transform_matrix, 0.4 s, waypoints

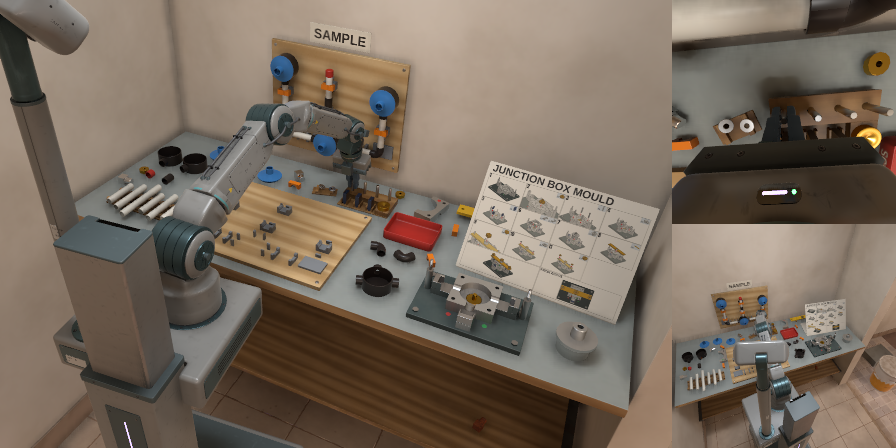R 775 -167 894, 24 -3 -97, -11 -99 1, 9. Base. Camera -752 -588 1868, 78 24 -58, 32 -95 4
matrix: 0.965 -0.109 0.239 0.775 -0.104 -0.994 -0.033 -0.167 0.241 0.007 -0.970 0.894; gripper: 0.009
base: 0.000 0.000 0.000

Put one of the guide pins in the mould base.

matrix: 0.965 -0.109 0.239 0.775 -0.104 -0.994 -0.034 -0.168 0.241 0.008 -0.970 0.931; gripper: 0.000
